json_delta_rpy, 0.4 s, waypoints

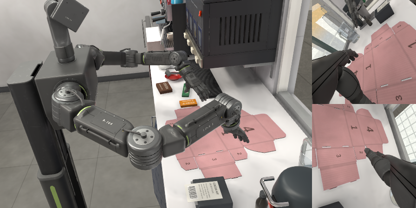R 587 -251 1035, -23 -21 -95, 69 65 -31, 25, tips 48 87 63, 22 120 82, 3 128 86, -14 121 82, -33 102 74. L 556 149 1020, 12 -7 -99, -42 90 -12, 81, tips 12 31 89, 18 -110 89, 3 -110 91, -11 -111 88, -26 -105 70. Base. Camera 315 -1042 1725, 4 86 -51, 99 -10 -8

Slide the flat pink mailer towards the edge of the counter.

{"right": {"position": {"x": 10.0, "y": -1.0, "z": -90.0}, "rotation": {"roll": -0.3, "pitch": -0.1, "yaw": 0.1}, "thumb": {"thumb_x": -1.4, "thumb_y": 0.6, "thumb_z": -0.1}, "index": {"index_x": -0.1, "index_y": 0.3, "index_z": -0.5}, "middle": {"middle_x": 0.0, "middle_y": 0.5, "middle_z": -0.5}, "ring": {"ring_x": 0.0, "ring_y": 0.3, "ring_z": -0.4}, "little": {"little_x": -0.9, "little_y": 2.4, "little_z": -2.5}}, "left": {"position": {"x": 60.7, "y": 4.1, "z": -60.0}, "thumb": {"thumb_x": 0.5, "thumb_y": -0.2, "thumb_z": 0.1}, "index": {"index_x": -0.1, "index_y": -0.8, "index_z": 0.5}, "middle": {"middle_x": 0.1, "middle_y": 0.1, "middle_z": 0.6}, "ring": {"ring_x": 0.1, "ring_y": -0.5, "ring_z": 0.5}, "little": {"little_x": -0.1, "little_y": -0.4, "little_z": 0.2}}, "base": {"forward": 0.2, "left": 0.0, "turn_left": 0.0}}
